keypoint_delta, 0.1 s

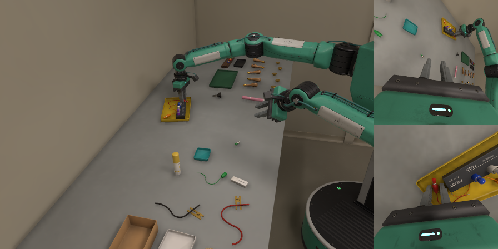R -76 813 1472, 1 100 -1, -41 0 -91, 21. L 221 614 992, -53 60 60, 21 -59 78, 24. Camera 832, -4 55 83, 100 7 0

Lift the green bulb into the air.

R500496500503501506497501493 L500500499499499500501501501
